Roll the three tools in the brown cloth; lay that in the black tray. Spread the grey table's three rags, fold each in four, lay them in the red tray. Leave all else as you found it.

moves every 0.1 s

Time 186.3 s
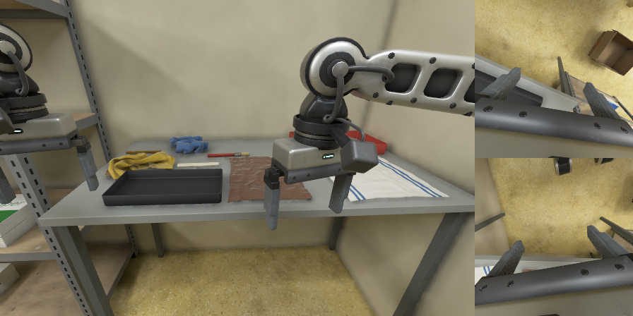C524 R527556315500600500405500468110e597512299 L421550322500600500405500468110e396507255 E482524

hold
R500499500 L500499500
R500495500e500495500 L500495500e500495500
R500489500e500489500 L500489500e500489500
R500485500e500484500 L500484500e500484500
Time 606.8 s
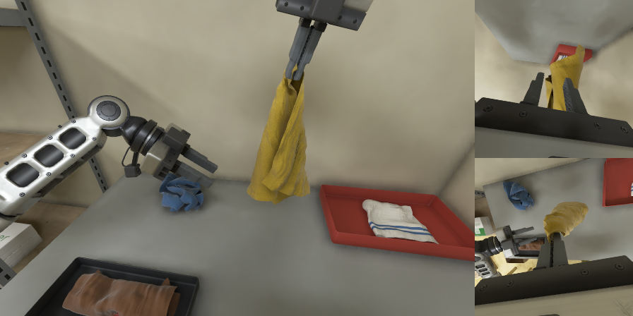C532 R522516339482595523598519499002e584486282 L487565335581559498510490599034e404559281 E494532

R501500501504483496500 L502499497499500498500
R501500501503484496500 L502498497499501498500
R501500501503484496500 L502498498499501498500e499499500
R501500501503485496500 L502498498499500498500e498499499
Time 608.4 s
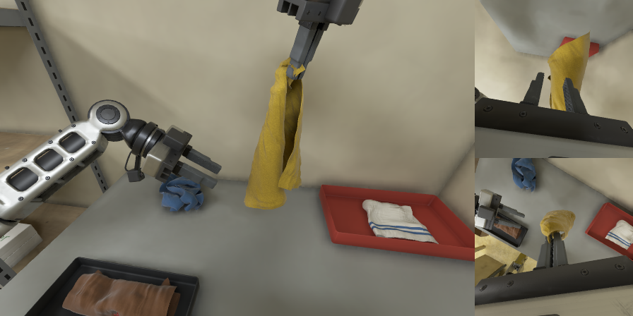C532 R523516340483596524583502555002e585489284 L490563333585553495511493599034e404561281 E494532

hold
hold
hold
hold
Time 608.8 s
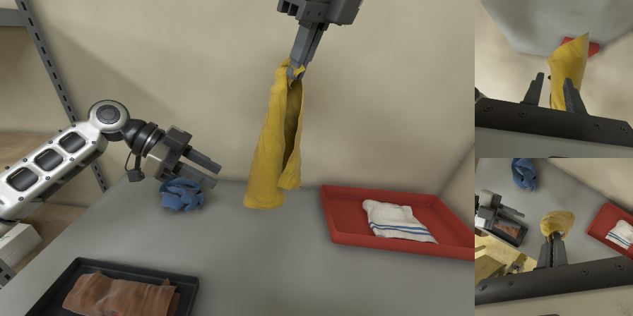C532 R523516340483596524583502555002e585489284 L490563333585553495511493599034e404561281 E494532

hold
hold
hold
hold
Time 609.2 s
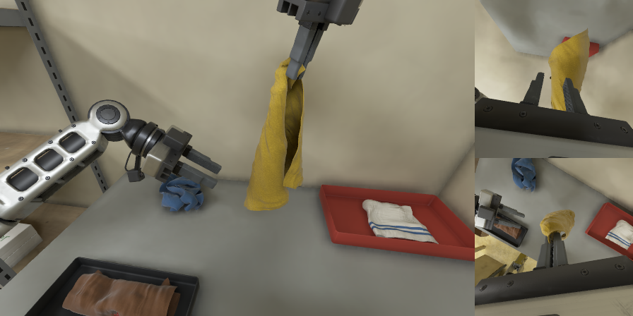C532 R523516340483596524583502555002e585489284 L490563333585553495511493599034e404561281 E494532

hold
hold
hold
hold
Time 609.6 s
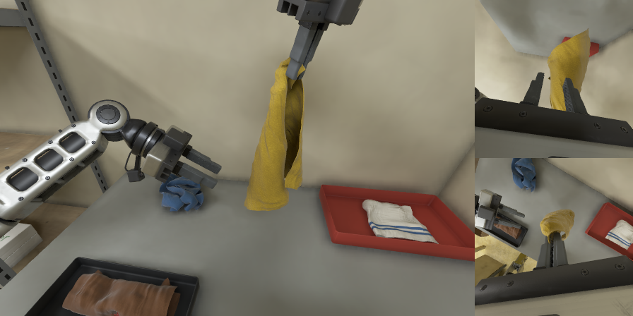C532 R523516340483596524583502555002e585489284 L490563333585553495511493599034e404561281 E494532

hold
hold
hold
hold
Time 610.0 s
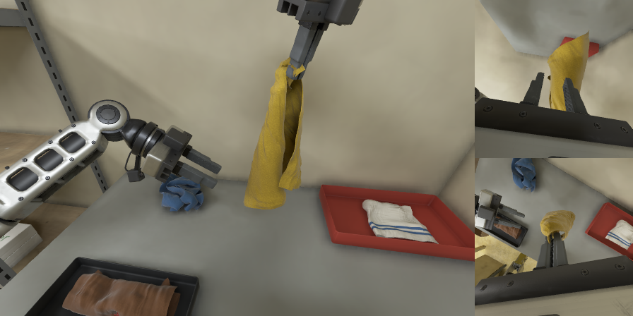C532 R523516340483596524583502555002e585489284 L490563333585553495511493599034e404561281 E494532

hold
hold
L504497496500496500500
L509493492499491500500
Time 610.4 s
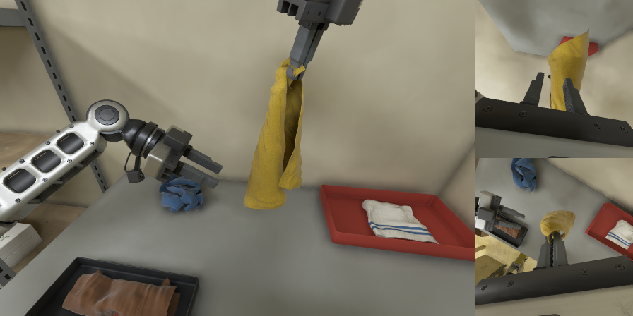C532 R523516340483596523583502555002e585489284 L491563332585553498507493600034e404561280 E494532

L513491489498487500500
L515490488498484500497
L516489487498482499500
L517487486498482498500
